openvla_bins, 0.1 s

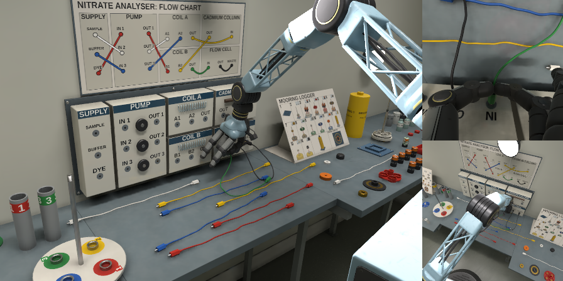R 72 54 1406, -20 82 53, -77 20 -60, 0, tips 0 -10 159, 30 110 168, 0 11 160, -30 110 168. Base. Camera 652, 3 -93 -37

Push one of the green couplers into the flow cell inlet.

127 127 128 129 127 129 0 128 129 127 128 127 128 128 127 127 128 128 128 128 128 128
